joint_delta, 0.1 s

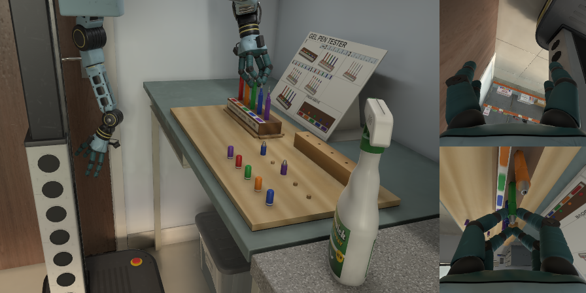R joints 81 22 -100 87 67 -96 55, 494 -144 1060, 10 -40 -91, 97 23 0, 9, tips 18 -13 131, 19 12 131, -19 5 130, -19 -7 130. L joints -12 21 -51 44 -147 48 -46, -20 284 642, -51 8 -86, 27 -93 -25, 112, tips 19 66 131, 19 -66 131, -19 -66 131, -19 66 131. Torso joints 899. Base. Camera 15 -1149 1323, 32 86 -40, 94 -32 5

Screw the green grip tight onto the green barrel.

R463446565339596419771491t500508497i500487494m500488494r500511494 L499501500503499501502500r500500500 B500500500
